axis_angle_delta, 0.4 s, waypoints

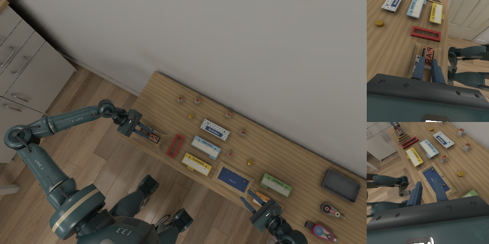R 477 -190 127, 8 76 -65, 99 -11 0, 29. L 381 282 54, 19 -75 -63, -97 -25 0, 18. Base. Camera 379 63 1014, 15 14 -98, 69 -72 0

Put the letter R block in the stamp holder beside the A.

left position: 0.0 -0.2 -0.6; rotation: 0.30 0.65 0.70 0.1; gripper: 1.0
base: 0.0 0.0 0.0
